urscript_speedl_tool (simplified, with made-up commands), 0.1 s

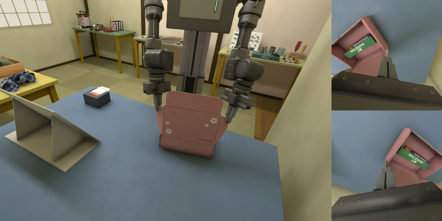R -12 397 619, 7 97 -22, 86 5 50, 2. L 282 397 554, -19 96 -19, 56 -5 -83, 2. Base. Camera 586, 3 55 83, 100 -6 0

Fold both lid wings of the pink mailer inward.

right: speedl(in_tool([0.010, 0.047, 0.004, 0.22, -0.10, 0.68]), a=5)
right: rq_move(254)
left: speedl(in_tool([0.011, -0.044, 0.003, -0.22, -0.13, -0.66]), a=5)
left: rq_move(255)
set_base([0.000, 0.000, 0.00])
